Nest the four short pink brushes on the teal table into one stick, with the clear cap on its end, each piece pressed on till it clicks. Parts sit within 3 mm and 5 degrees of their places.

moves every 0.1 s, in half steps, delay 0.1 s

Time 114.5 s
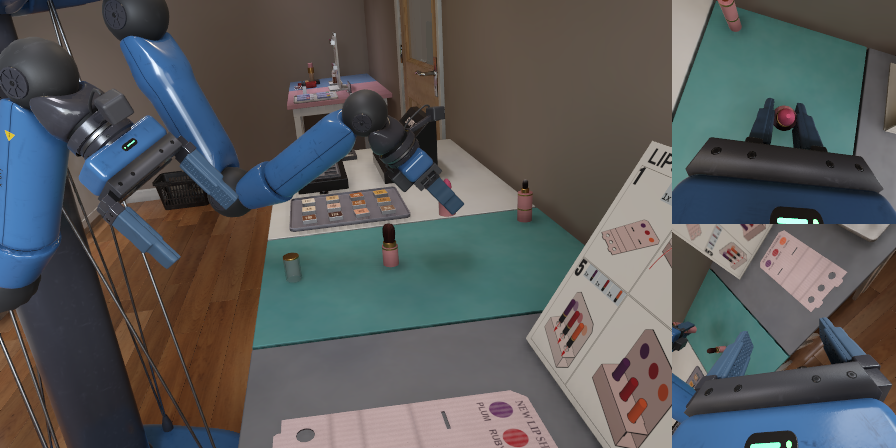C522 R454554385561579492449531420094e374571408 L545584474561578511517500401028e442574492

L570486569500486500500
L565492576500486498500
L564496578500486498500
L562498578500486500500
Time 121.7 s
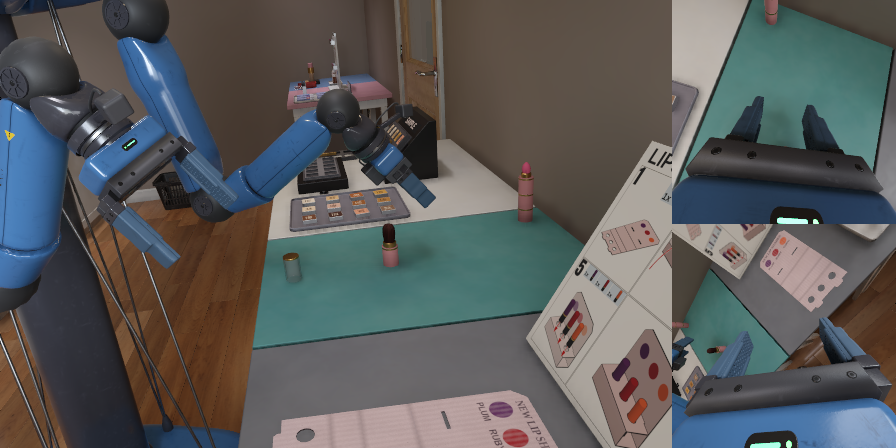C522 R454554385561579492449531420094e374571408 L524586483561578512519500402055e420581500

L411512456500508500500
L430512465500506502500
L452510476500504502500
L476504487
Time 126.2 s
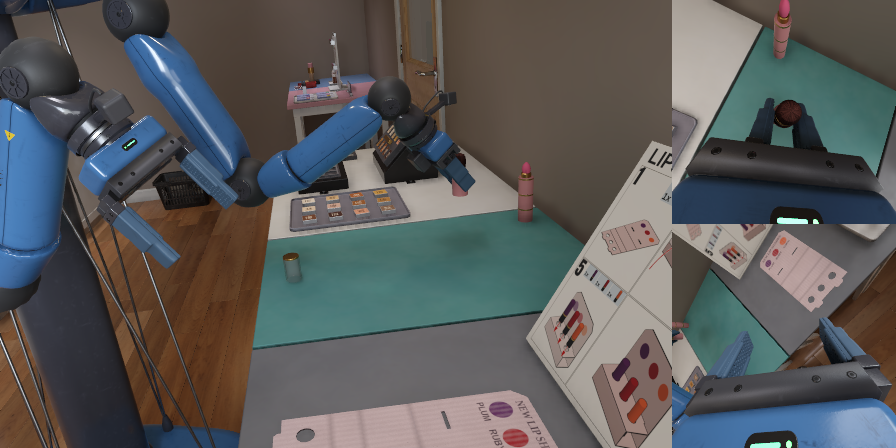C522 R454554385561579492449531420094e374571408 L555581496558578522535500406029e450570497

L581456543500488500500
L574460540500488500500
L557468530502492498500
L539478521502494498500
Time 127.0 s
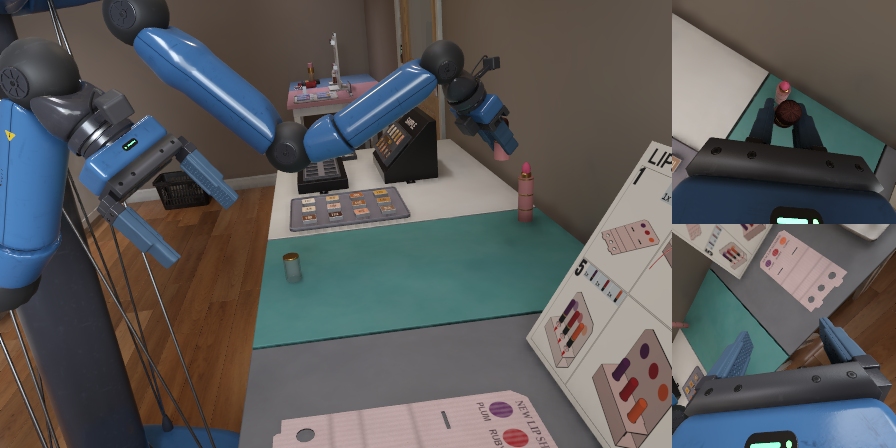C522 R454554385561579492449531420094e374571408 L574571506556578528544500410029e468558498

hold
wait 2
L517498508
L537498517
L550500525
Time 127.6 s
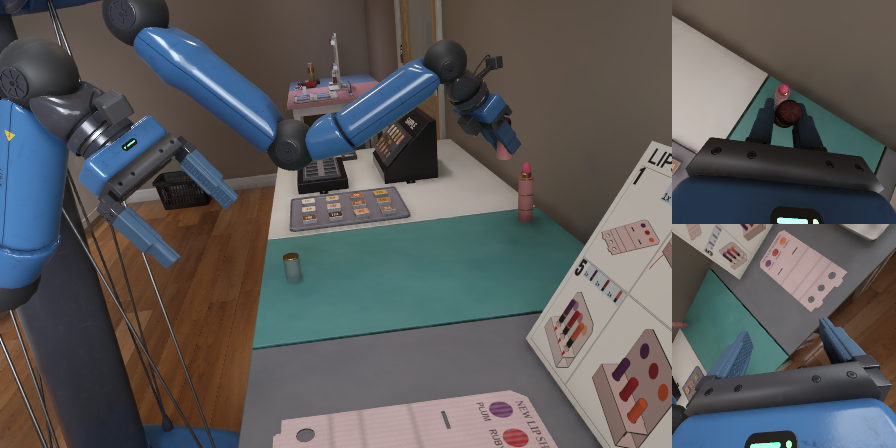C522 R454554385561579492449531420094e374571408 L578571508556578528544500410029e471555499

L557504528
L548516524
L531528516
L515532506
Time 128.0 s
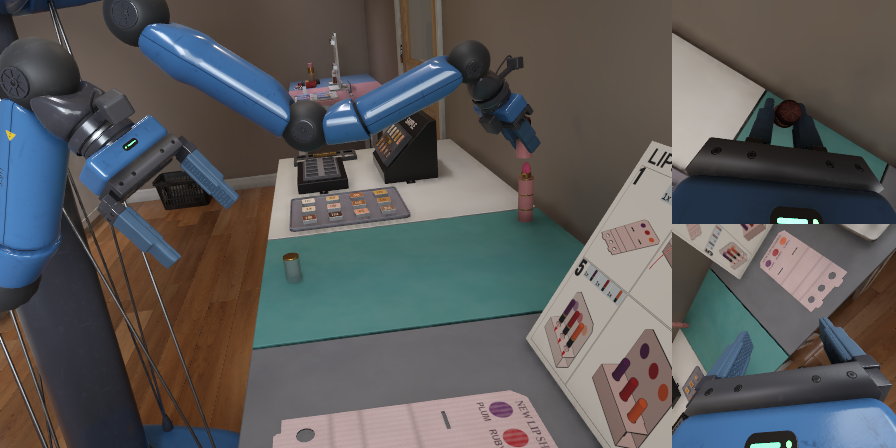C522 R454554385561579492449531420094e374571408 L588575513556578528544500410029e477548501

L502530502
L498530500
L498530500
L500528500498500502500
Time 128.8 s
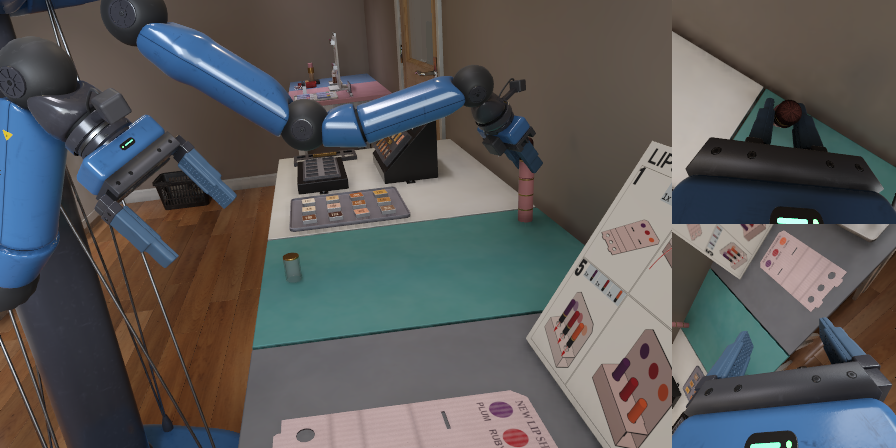C522 R453553385561578492449531420094e374571408 L588584513556578528544500410029e477548502

L498564500497500510500
L498564500
L498562500
L498548500
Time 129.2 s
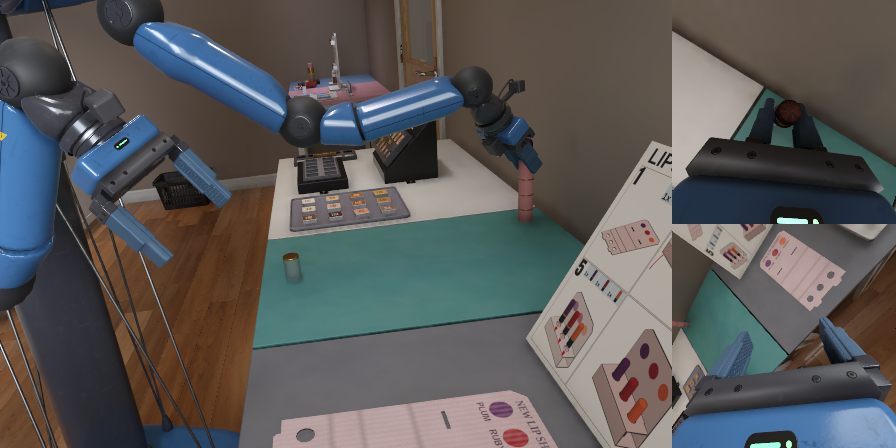C522 R453553385562578492449532420094e374571409 L588584513556578528544500410029e477548502

L500534500499500506500
L500516500498500502500
L500498500500500500500
L502484500
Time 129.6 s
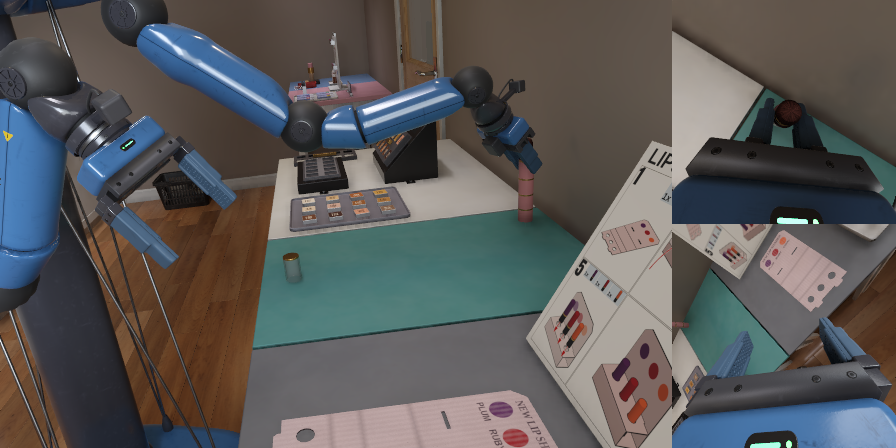C522 R454554385561579492449531420094e374572408 L588584513556578528544500410029e476550501

L500474498
L498476498
hold
hold
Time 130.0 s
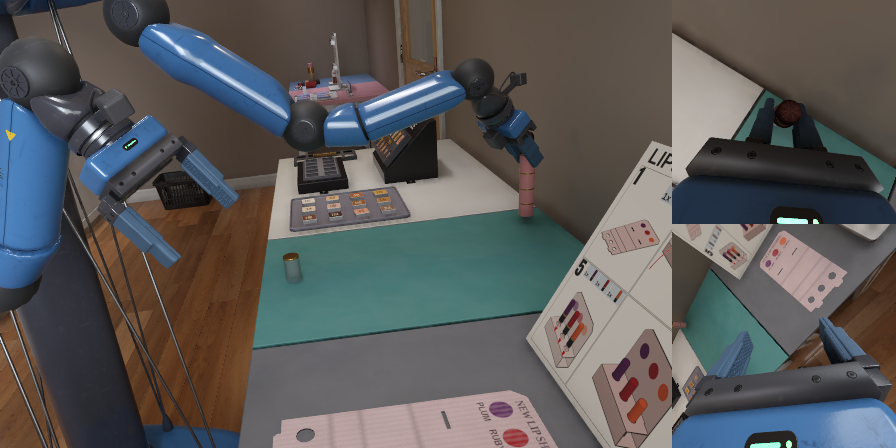C522 R454554385561579492449531420094e374571408 L588580513556578528544500410029e477549501

hold
hold
hold
L498498500
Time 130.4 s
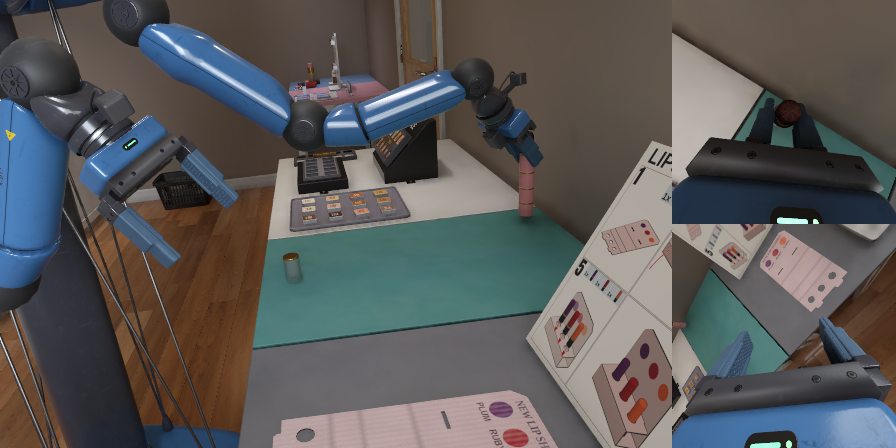C522 R454554385561579492449531420094e374571408 L588581513556578528544500410029e477549501

hold
L498506500
L500514500
L500516500
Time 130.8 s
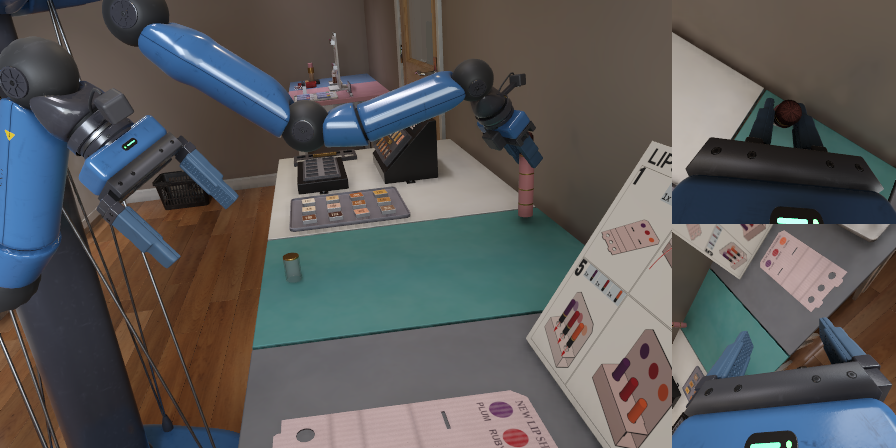C522 R454554385561579492449531420094e374571408 L588582513556578528544500410029e477549501

L500514500500500500527
L500510500
hold
hold
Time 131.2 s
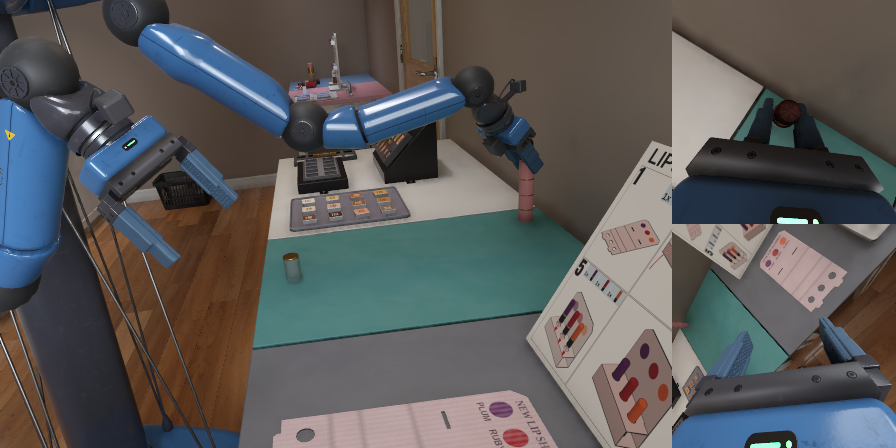C522 R454554385561579492449531420094e374571408 L588584513556578528544500410045e476549501

hold
hold
hold
L498498500
hold
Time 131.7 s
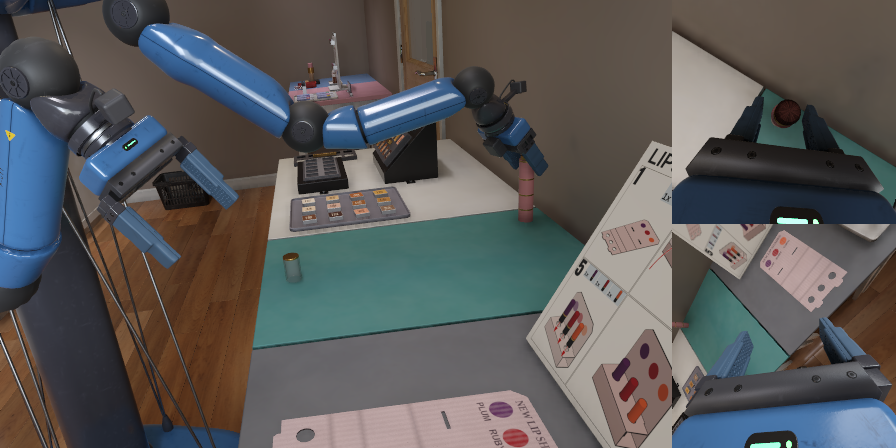C522 R454554385561579492449531420094e374571408 L588585513556578528544500410056e476549501

hold
hold
L480494491
L459486480500502500500
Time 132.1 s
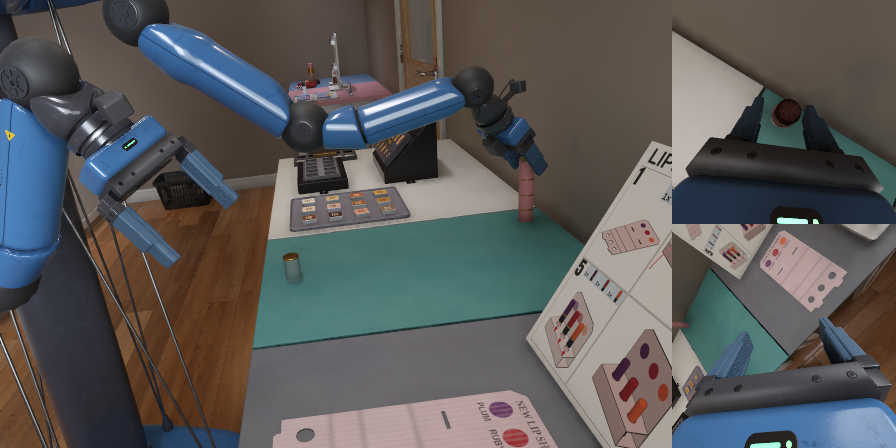C522 R454554385561579492449531420094e374571408 L587584513556578528544500410056e475551501

L437482469500504500500
L420480461500506500500
L409484454500506500500
L406490451500508502500
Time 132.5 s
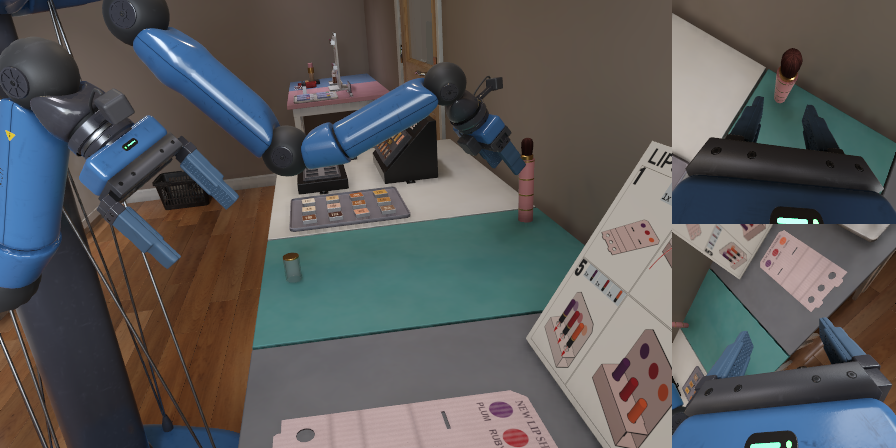C522 R454554385561579492449531420094e374571408 L570580504557578525541500409056e462563498

L404496451500510502500
L404500451500510502500
L404500451500510502500
L406500449500510502500
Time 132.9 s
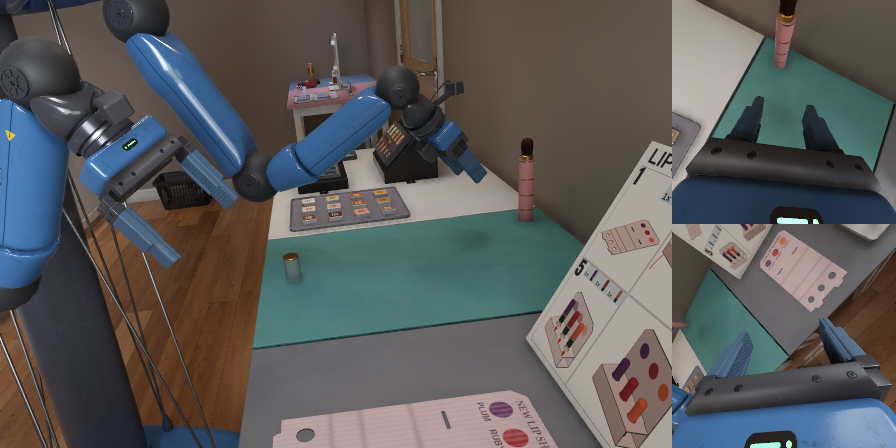C522 R454554385561579492449531420094e374571408 L549579493558578521533500406056e447572496

L404502449498510502500
L404502451498512500500
L402504453500512500500
L401508458500510502500
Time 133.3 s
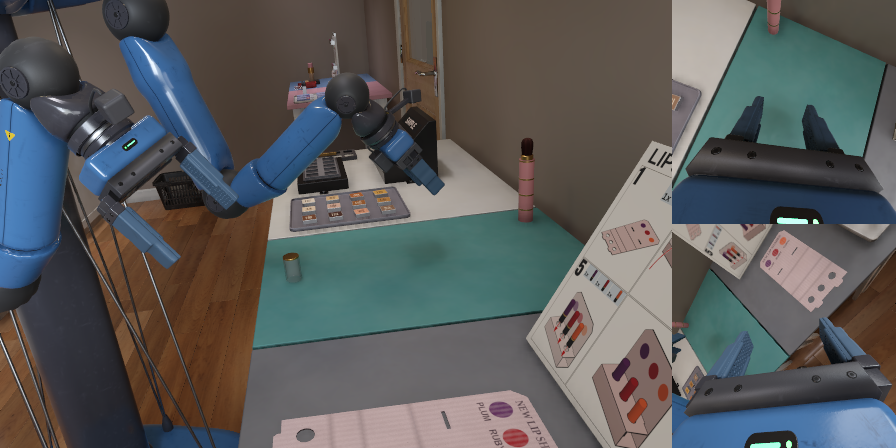C522 R454554385561579492449531420094e374571408 L527580482560579515525500403056e430578496

L400516466500510502500
L399522472500510502500
L400526476500512502500
L398530480498512502500
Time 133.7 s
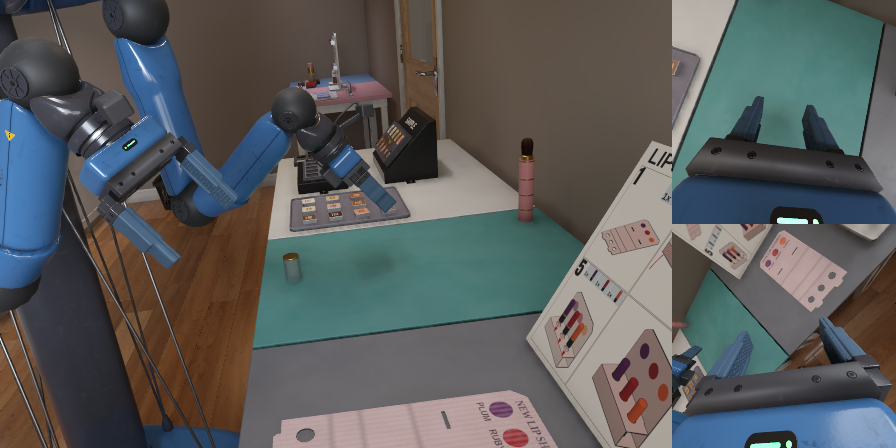C522 R454554385561579492449531420094e374571408 L505584475560579511517500402056e412582502

L397530484498510502500
L399530484500510502500
L399532484500512500500
L399532484500512500500
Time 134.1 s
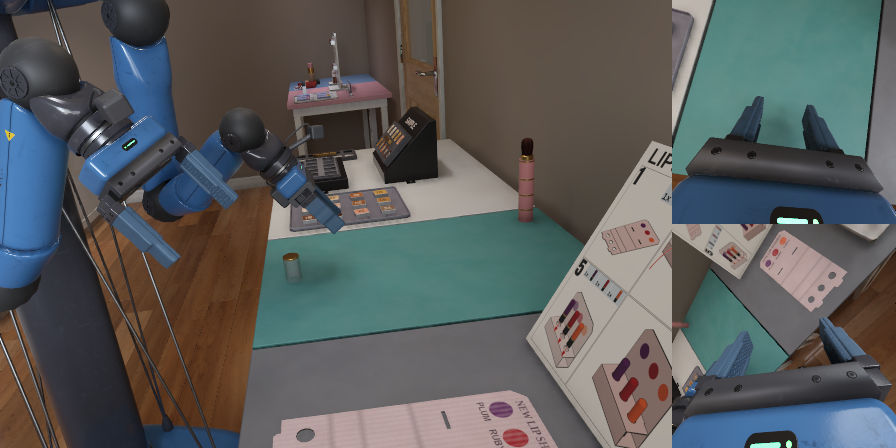C522 R454554385561579492449531420094e374571408 L482590472561579505509500400056e395581516

L401532484500510502500
L407530485498510502500
L428524488498508502500
L450516491500506502500
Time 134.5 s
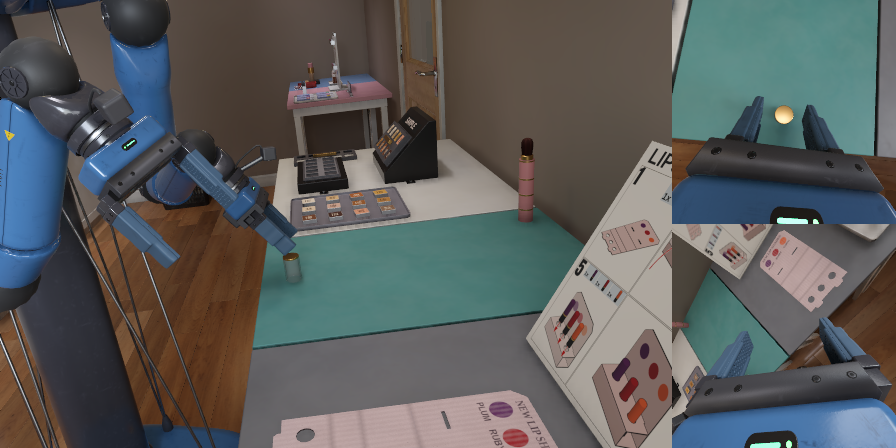C522 R454554385561579492449531420094e374571408 L463596469560580501502500400056e391576534

L475510493
hold
hold
hold
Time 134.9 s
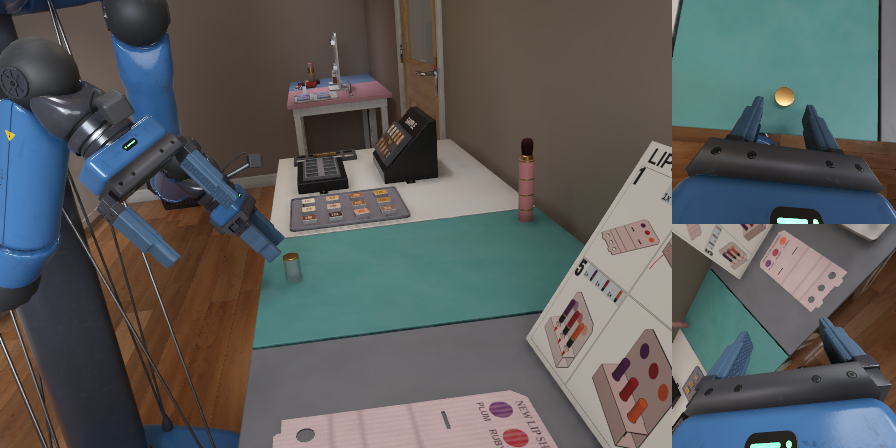C522 R454554385561579492449531420094e374571408 L460597468560580500501500400056e392575536

hold
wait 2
L512512500
L524526499
L528532500
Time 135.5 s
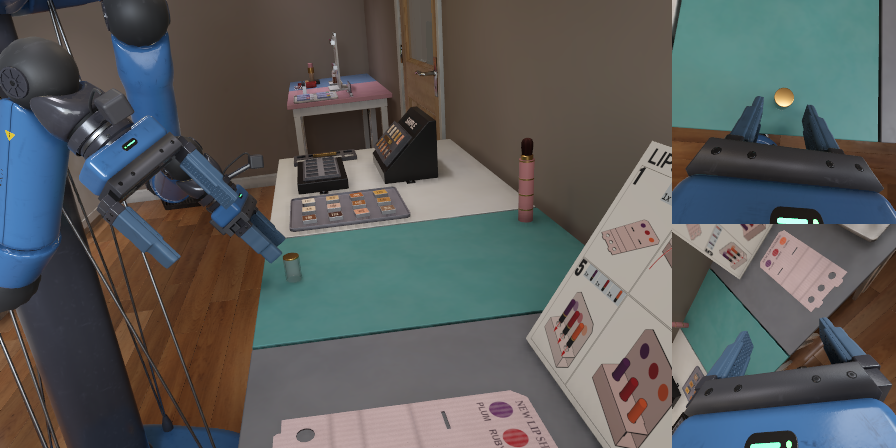C522 R454554385561579492449531420094e374571408 L462599468560580501501500400056e391576535

L528532500
L524526501
L518518499
L510510501
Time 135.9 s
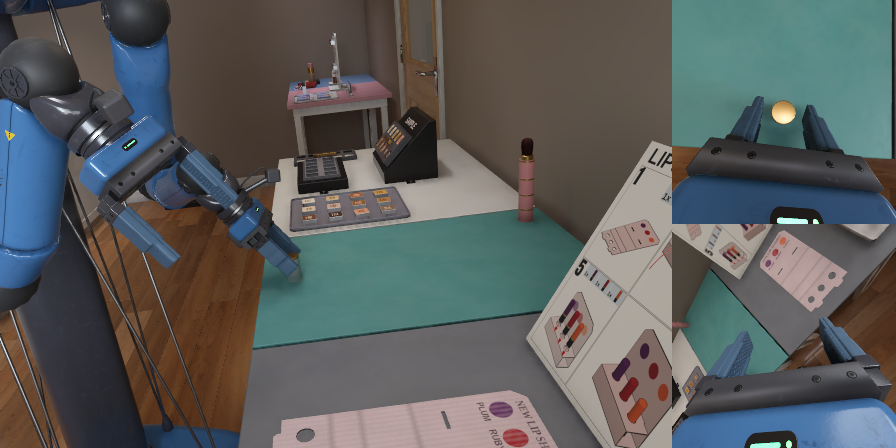C522 R454554385561579492449531420094e374571408 L467606468560580500501500400056e388576532

L502502500
hold
L500498500500500498460
L500498500500500498460
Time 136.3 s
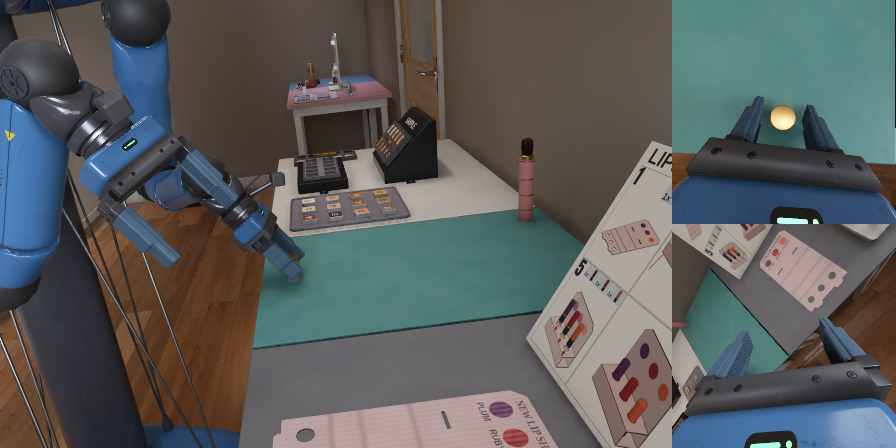C522 R454554385561579492449531420094e374571408 L468607468560580500501500400056e388576532

L500500500500500500460
hold
hold
L498500500500500500460
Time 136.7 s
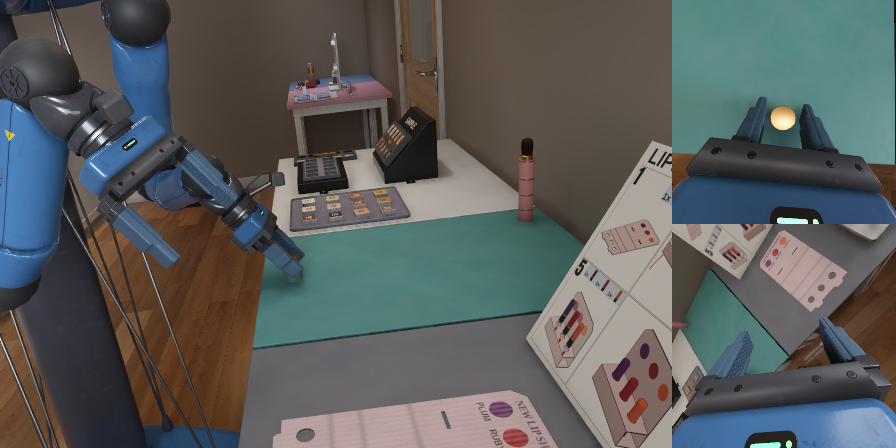C522 R454554385561579492449531420094e374571408 L468607468560580500501500400033e388576532

hold
hold
hold
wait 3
L508480503500498500500
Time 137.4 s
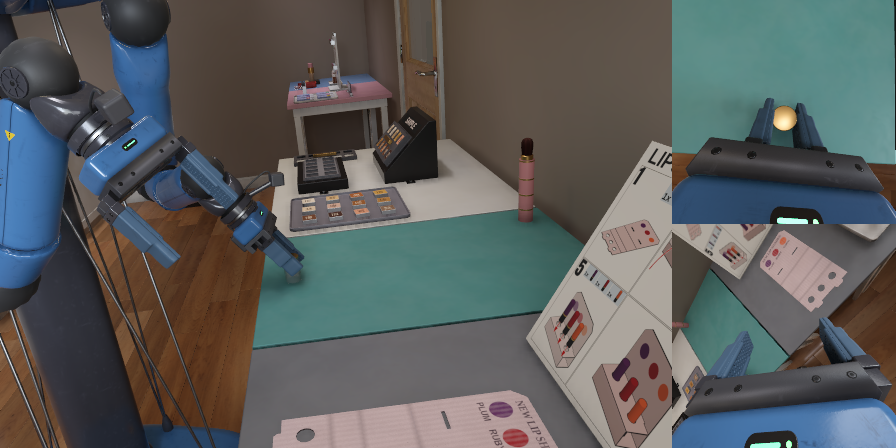C522 R454554385561579492449531420094e374571408 L468607468560580500501500400029e388576532

L519462507500496500500
L545452518500494500500
L568450527500492500500
L581454531500490500500
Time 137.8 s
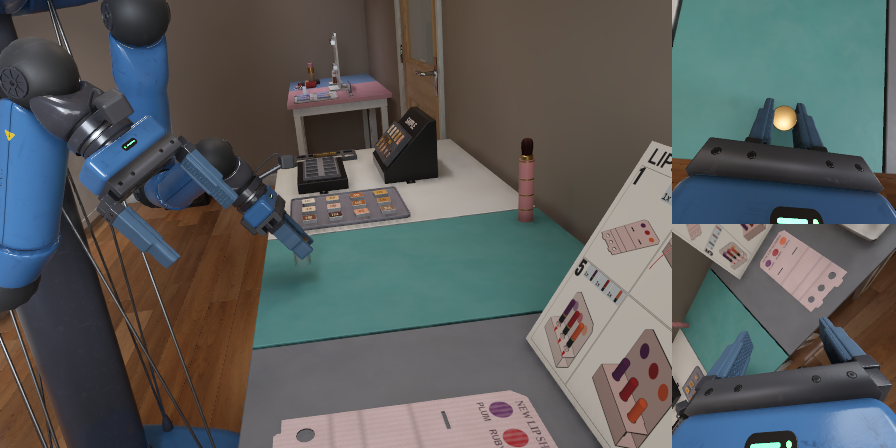C522 R454554385561579492449531420094e374571408 L477597471560580503505499400029e389579522

L588458534502488500500
L592460535502488500500
L592462535500488498500
L590462536500488498500
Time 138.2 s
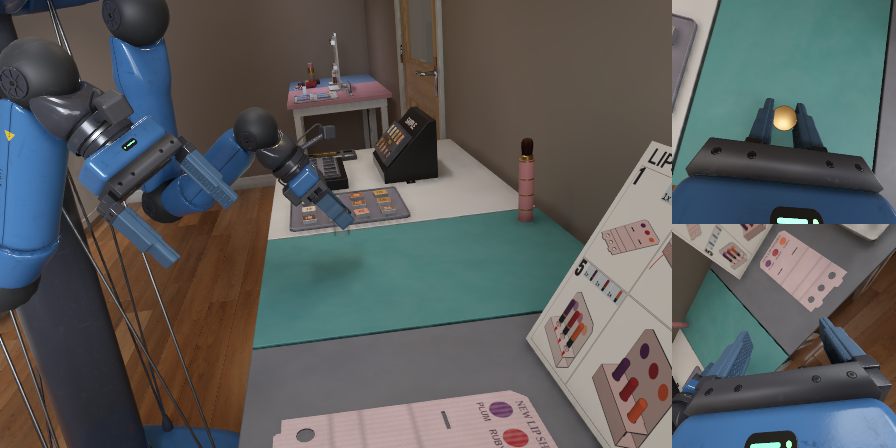C522 R454554385561579492449531420094e374571408 L498588479559580508514500401029e402582508

L590462536500490500500
L590462536500490500500
L590462536502488500500
L592462535502488500500
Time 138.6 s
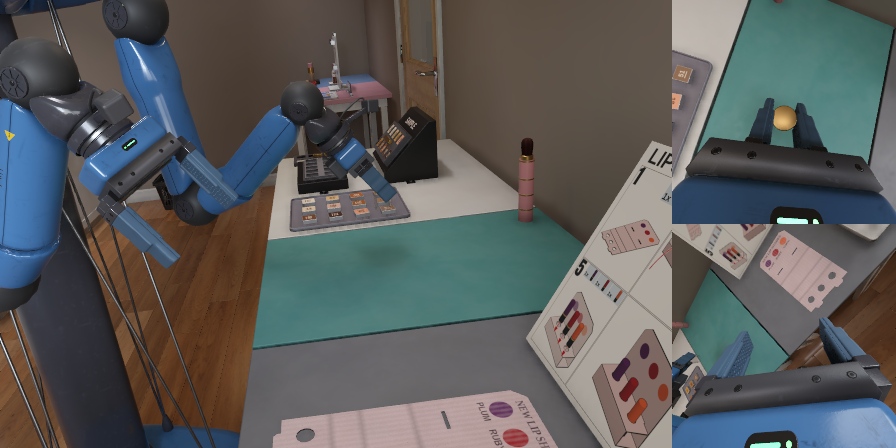C522 R454554385561579492449531420094e374571408 L518580487558580513522500402029e423580500

L590462534500488498500
L590460534500490498500
L590460534500490500500
L588462536500488500500
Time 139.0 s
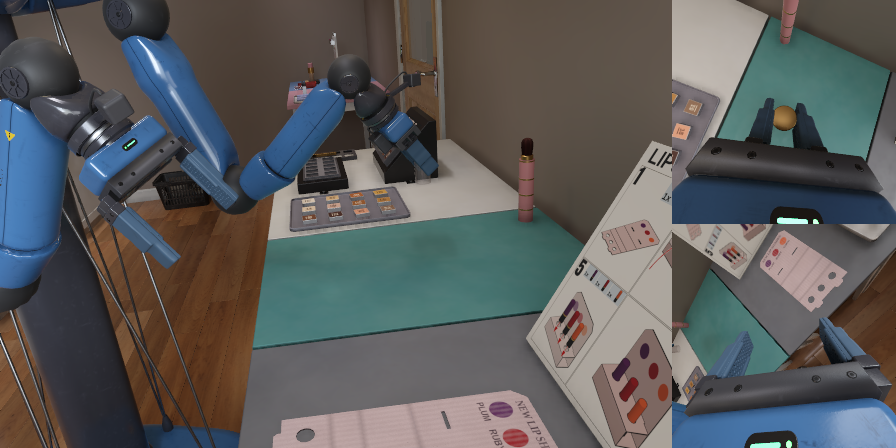C522 R454554385561579492449531420094e374571408 L538571495557580518530500405029e444574498

L588462536500488498500
L590462534500490498500
L590462534500490498500
L585462532500490498500
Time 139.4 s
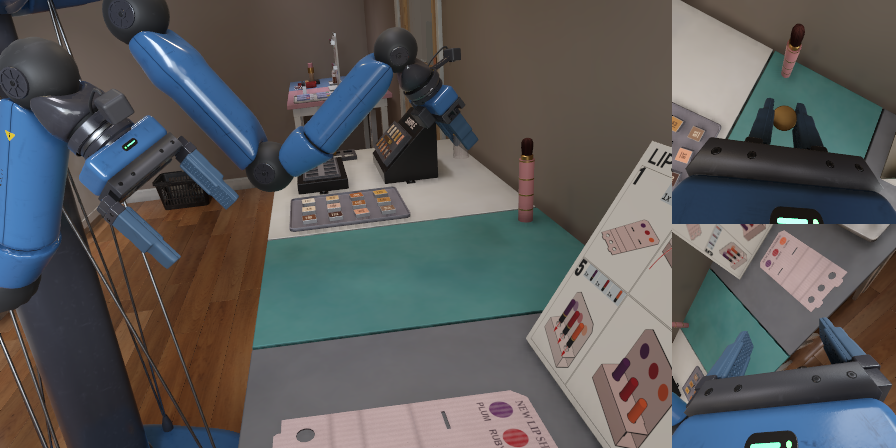C522 R454554385561579492449531420094e374571408 L558563503555580523538500408029e462563498

L579466529500490500500
L562474522500492500500
L543482516
L521490507502498498500
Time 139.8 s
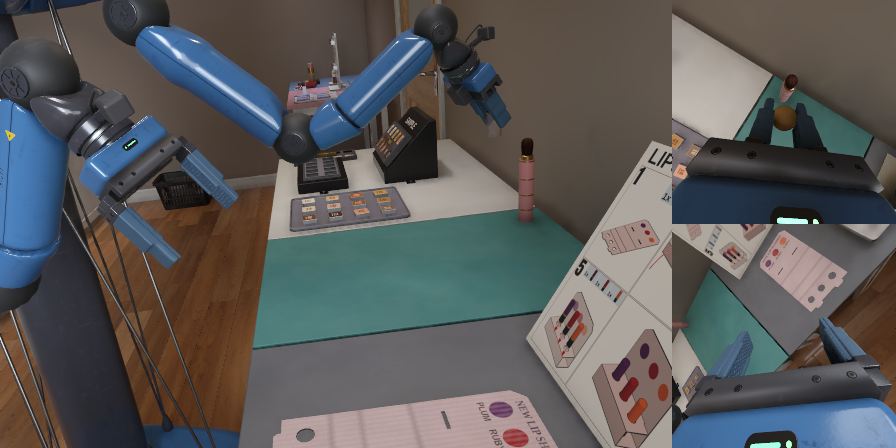C522 R454554385561579492449531420094e374571408 L573557509554580526544500410029e473553500

hold
hold
hold
hold
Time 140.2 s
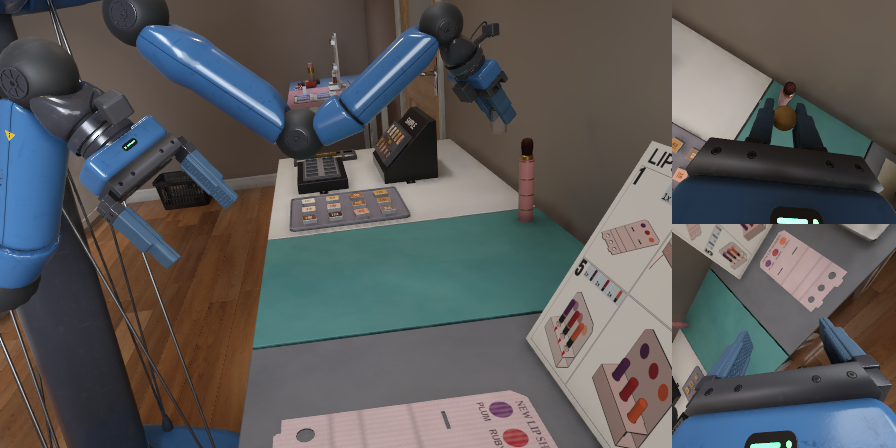C522 R454554385561579492449531420094e374571408 L573557509554580527544500410029e474552499

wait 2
L519500505
L538500511
L553498515
L561502518
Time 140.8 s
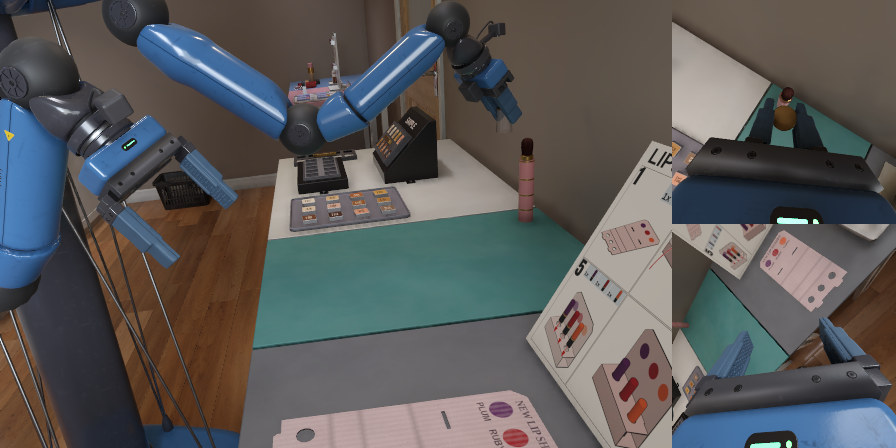C522 R454554385561579492449531420094e374571408 L579557511554580527544500410029e478547500

L551516515
L534528509
L517532504
L504530501
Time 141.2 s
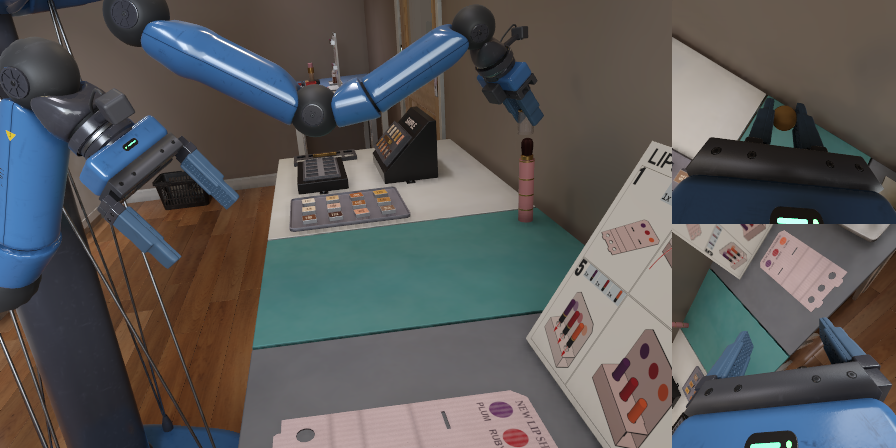C522 R454554385561579492449531420094e374571408 L589561513554580527544500410029e482542501

L498530500
L498528500
L500528500498500500500
L500530500
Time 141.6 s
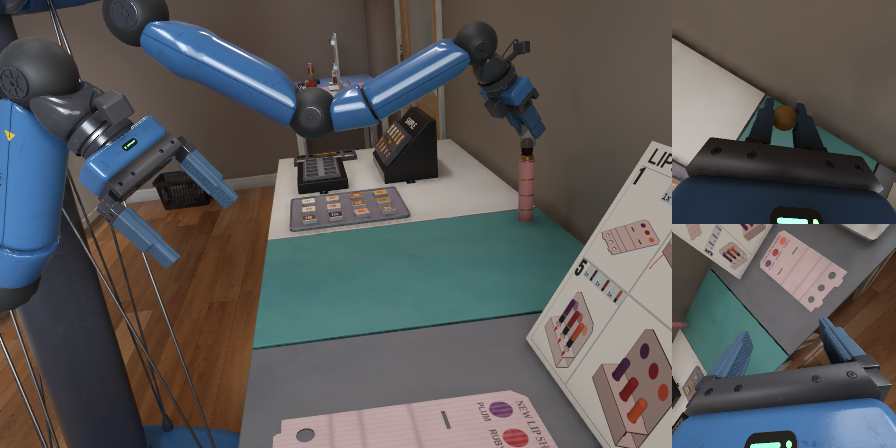C522 R454554385561579492449531420094e374571408 L589568513554580527544500410029e481544502

L498530500
L498528500500500502500
L500532500501500504500
L498540498499500506500
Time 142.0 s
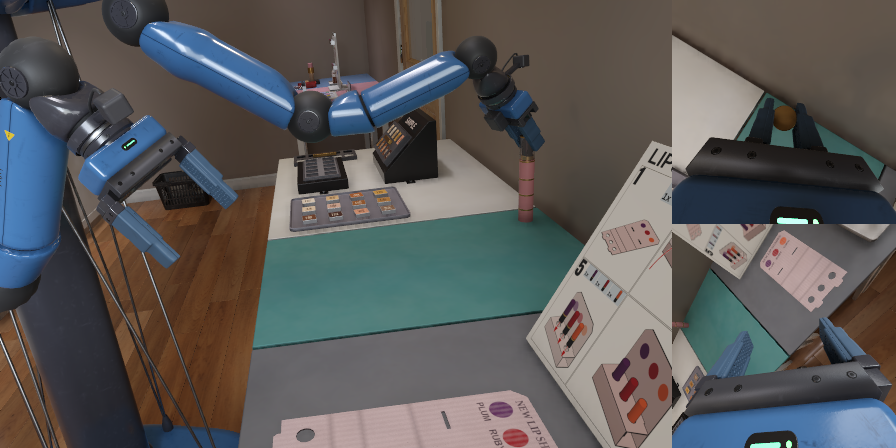C522 R454554385561579492449531420094e374571408 L589573514554580527544500410029e480544502

L498552498497500508500
L500564498497500510500
L500564498
L498562498
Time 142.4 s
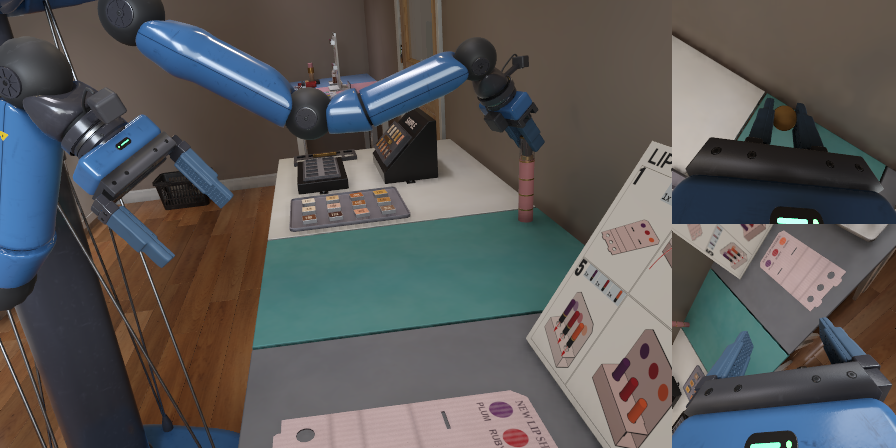C522 R453553385562578492449532420094e374571409 L589573514554580527544500410029e480544502

L500548500
L500532500497500507500
L500514500499500504500
L502498498498500502500
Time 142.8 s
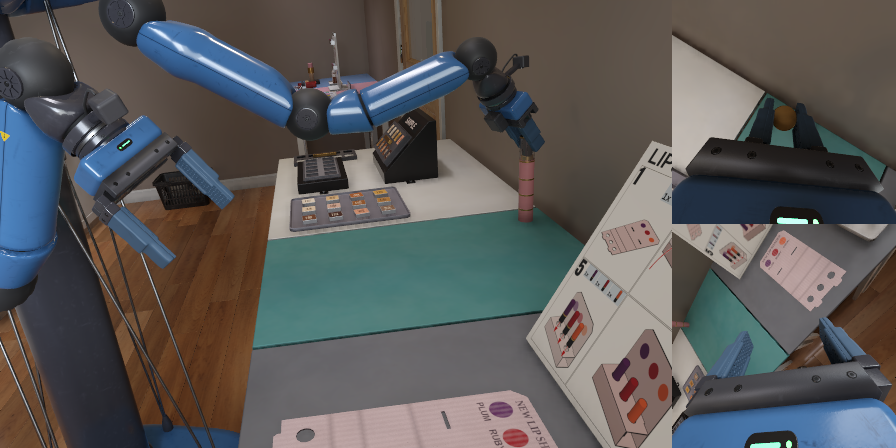C522 R454554385561579492449531420094e374572408 L589573514554580527544500410029e480545502

L502484498498500500500
L500474498
L498476500
hold
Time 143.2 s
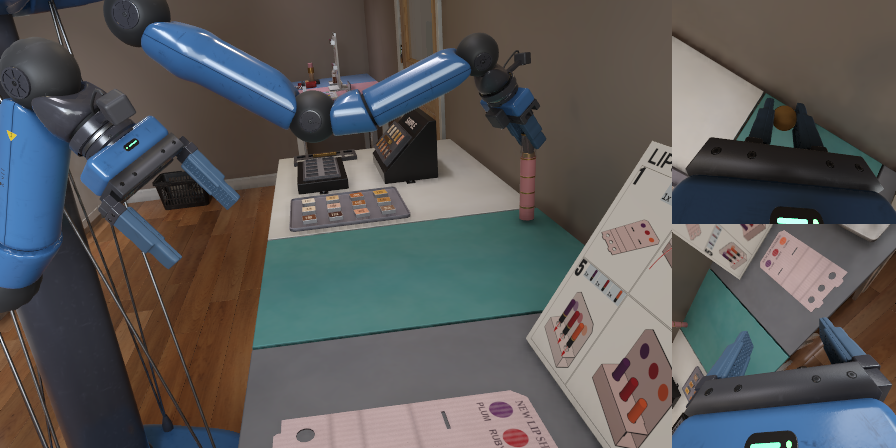C522 R455554385561579492449531420094e374571408 L589570513554580526544500410029e480544502

hold
hold
hold
L498498500
